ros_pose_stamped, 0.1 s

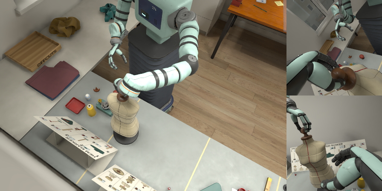R 382 105 402, 3 83 -56, 100 -4 0, 50, tips 13 8 105, 17 71 105, 3 70 105. L 524 291 482, 0 0 -100, 8 100 0, 25, tips 15 -20 104, 21 -58 105, 5 -57 105. Base. Camera 817 707 1263, -38 -37 -85, -73 68 3
right_pose: {position: {x: 0.3825, y: 0.1048, z: 0.4023}, orientation: {x: -0.635, y: -0.613, z: -0.339, w: 0.326}}
right_gripper: {position: 0.0498}
right_thumb: {thumb_x: 0.0127, thumb_y: 0.0080, thumb_z: 0.1047}
right_index: {index_x: 0.0174, index_y: 0.0705, index_z: 0.1054}
right_middle: {middle_x: 0.0031, middle_y: 0.0703, middle_z: 0.1053}
left_pose: {position: {x: 0.5235, y: 0.2909, z: 0.4822}, orientation: {x: -0.039, y: -0.999, z: -0.002, w: 0.001}}
left_gripper: {position: 0.0249}
left_thumb: {thumb_x: 0.0152, thumb_y: -0.0201, thumb_z: 0.1045}
left_index: {index_x: 0.0207, index_y: -0.0583, index_z: 0.1055}
left_middle: {middle_x: 0.0046, middle_y: -0.0567, middle_z: 0.1050}
base: {forward: 0.0000, left: 0.0000, turn_left: 0.000}

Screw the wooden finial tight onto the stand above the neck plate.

right_pose: {position: {x: 0.3824, y: 0.1049, z: 0.4023}, orientation: {x: -0.635, y: -0.613, z: -0.339, w: 0.326}}
right_gripper: {position: 0.0502}
right_thumb: {thumb_x: 0.0127, thumb_y: 0.0084, thumb_z: 0.1047}
right_index: {index_x: 0.0178, index_y: 0.0701, index_z: 0.1054}
right_middle: {middle_x: 0.0031, middle_y: 0.0704, middle_z: 0.1054}
left_pose: {position: {x: 0.5232, y: 0.2910, z: 0.4835}, orientation: {x: -0.039, y: -0.999, z: -0.003, w: 0.001}}
left_gripper: {position: 0.0266}
left_thumb: {thumb_x: 0.0159, thumb_y: -0.0197, thumb_z: 0.1045}
left_index: {index_x: 0.0207, index_y: -0.0603, index_z: 0.1055}
left_middle: {middle_x: 0.0044, middle_y: -0.0572, middle_z: 0.1050}
base: {forward: 0.0001, left: 0.0000, turn_left: 0.000}
